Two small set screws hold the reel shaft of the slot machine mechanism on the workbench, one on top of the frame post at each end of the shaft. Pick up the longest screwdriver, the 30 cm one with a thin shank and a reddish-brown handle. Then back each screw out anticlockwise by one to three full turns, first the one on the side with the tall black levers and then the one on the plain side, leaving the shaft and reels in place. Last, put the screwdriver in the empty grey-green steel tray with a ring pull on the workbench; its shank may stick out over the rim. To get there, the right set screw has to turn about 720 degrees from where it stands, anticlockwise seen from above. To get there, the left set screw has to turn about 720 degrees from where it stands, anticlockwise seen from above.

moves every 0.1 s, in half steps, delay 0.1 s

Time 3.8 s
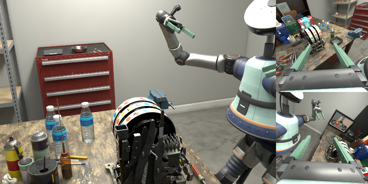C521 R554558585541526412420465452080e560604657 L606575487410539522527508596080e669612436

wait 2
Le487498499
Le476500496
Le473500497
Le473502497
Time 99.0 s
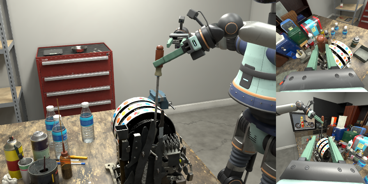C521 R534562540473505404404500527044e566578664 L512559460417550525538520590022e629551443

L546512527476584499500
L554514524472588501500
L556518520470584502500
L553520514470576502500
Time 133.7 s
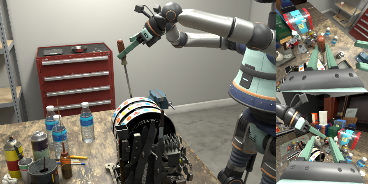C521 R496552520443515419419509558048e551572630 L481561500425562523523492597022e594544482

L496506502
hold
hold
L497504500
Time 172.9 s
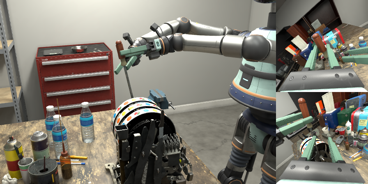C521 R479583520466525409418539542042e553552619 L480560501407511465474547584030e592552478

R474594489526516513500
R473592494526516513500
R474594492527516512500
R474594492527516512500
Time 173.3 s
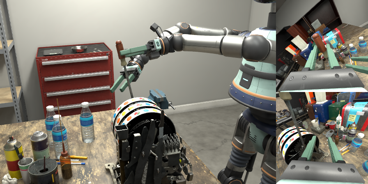C521 R473604518453537420421522557042e552558612 L480560501407511465474547584030e592552478

R474594492526516513500
R477584495522514512500
R484560496516510509500
R491532497511508505500
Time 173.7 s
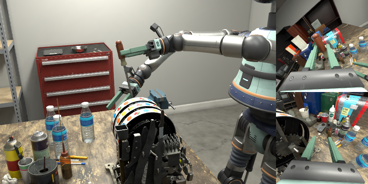C521 R468623517441546433426504567042e553566600 L480560501407511465474547584030e592552478

R497512500
hold
R500500500
hold
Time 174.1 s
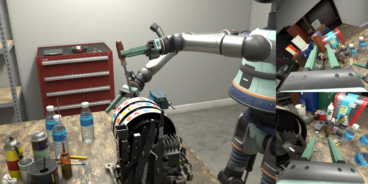C521 R467625517439547436428500569042e554568596 L480560501407511465474547584030e592553478

hold
hold
R500500500 L501498496507498504500
L501498496521498509500
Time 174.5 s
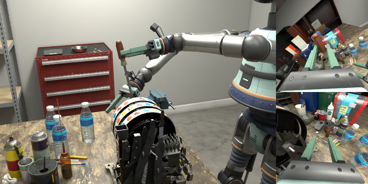C521 R467625516439547436428500569042e554568596 L480560501407511465474546585030e592552478

L500500497530498512500
L500500500533496512500e500502500
L500500500531496510500e500492503
L501496501526496511500
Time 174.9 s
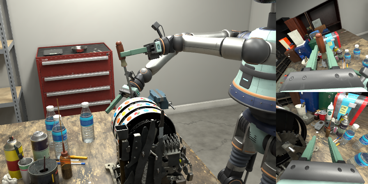C521 R467625516439547436428500569042e554568596 L480560501407510465468523592024e592555478

L500494500516498507500
L496488502507500501500
L496480502504500501500
L496478502503502503500
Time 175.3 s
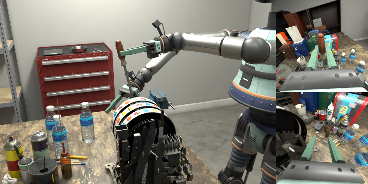C521 R467625516439547436428500569042e554568596 L480558501407511465466511593022e592554478

L496486502504508501500
L494494497507514498500
L493502496508522497500
L490504496510526498500
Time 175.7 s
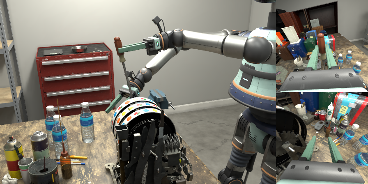C521 R467625516439547436428500569042e554568596 L479556501405512473473507596022e593554476

L490502496511528500500
L490502496513530498500
L489502497513530498500
L489502497511528497500
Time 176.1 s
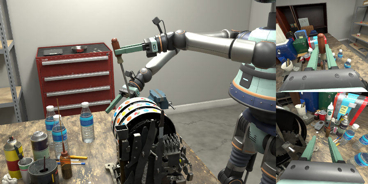C521 R467625517439547436428500569042e554568596 L476557500401514495494499600022e596556469

L490502499510524498500
L493500499508518500500
L496500499503510500500
hold
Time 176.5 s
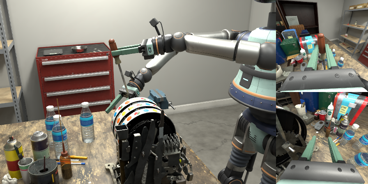C521 R467625516439547436428500569042e554568596 L474557499402515511510492599022e598556466

L501500501500500500500
L501500501
hold
L500500500
L500504497
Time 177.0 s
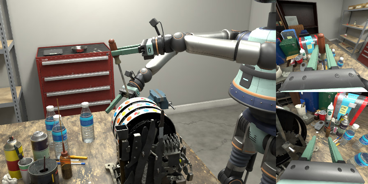C521 R467625516439547436428500569042e554568596 L474557499402515512511492599022e599556466

L500508494
L500508494
L500506497
L500504500
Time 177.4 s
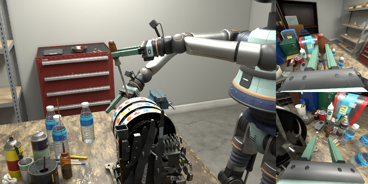C521 R467625516439547436428500569042e554568596 L474559498402515512511492599022e599557465

hold
hold
hold
L500502500
L500504500
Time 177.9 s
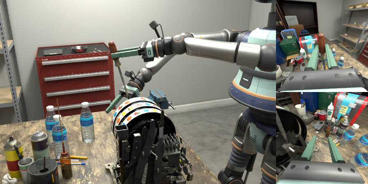C521 R467625516439547436428500569042e554568596 L474559498402515512511493599022e599557465

L501504499
L501504499
hold
L500502500
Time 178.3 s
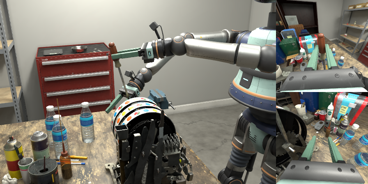C521 R467625516439547436428500569042e554568596 L474560498402515512511492599022e599558465

L500504500
L503506500
hold
hold
hold
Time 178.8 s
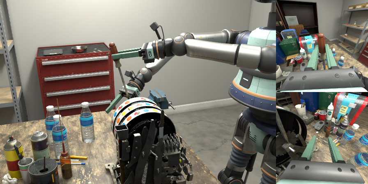C521 R467625516439547436428500569042e554568596 L475560498402514512511492599022e599558464

R507478501496498502503 L500506497
R516450501493498502500 L503506494501500499500
R520422502490498505500 L504506493503500500500
R528410499489496506500 L504506493501500501500
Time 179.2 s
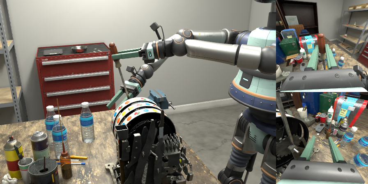C521 R469618517439544434427502569045e553564600 L475560498402514512511491599022e599559464

R530402501487494505500e495464567 L504506493501498501500
R530404501487494505500e500468561 L503506494
R528402499487494505500e503466547 L501506493503498500500
R527400492487496505500e508462532 L503506491
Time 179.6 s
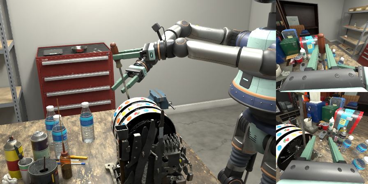C521 R476597517440536429425505566045e552556613 L475560496401513511510490599022e600560463

R522406482487496505500e510464515 L504506493503500500500
R519406474486494506500e511466503 L504506493
R516406471486494506500 L503506497500500500500
R515406470487496505500
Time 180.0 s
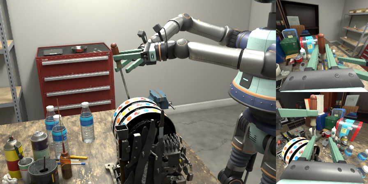C521 R480576513441526423422508562045e554548617 L476560495401511511510488599022e600562461

R513406468487496505500
R509412467487496505500
R499436472
R495456476
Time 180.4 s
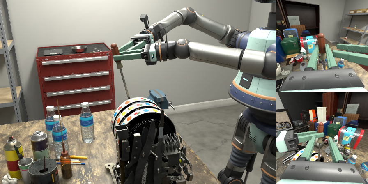C521 R483558507443518420420511560044e558540613 L476560493401512510509487599022e601562461

R497472483
R498482490496500502500
L499512518497502500500
hold
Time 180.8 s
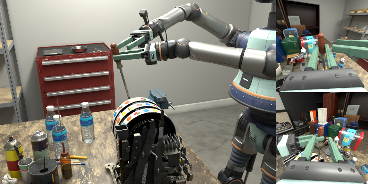C521 R482554505443517419420510559044e562535608 L476560493401512511509487599022e601561461

R497502497
L500506500
L499504501
L497502503
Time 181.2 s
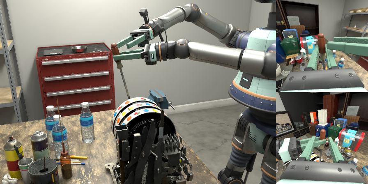C521 R482554504443516420420511559045e561535607 L476560494401511511509488599022e601562461

L497500503
L497498503
hold
R500500500
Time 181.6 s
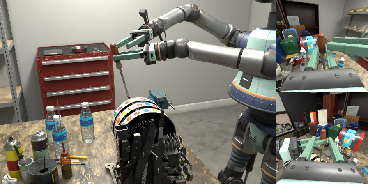C521 R482554504443516420420511559045e561536608 L476560495401512511509488599022e600561462

hold
hold
L500500503
L499500504
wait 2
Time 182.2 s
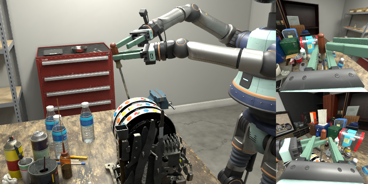C521 R482554504443516420420511559045e561536607 L475560496401512511509488599022e600561462

L500498500
hold
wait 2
R483506489500500500495 L501504499
R467510477 L503506497
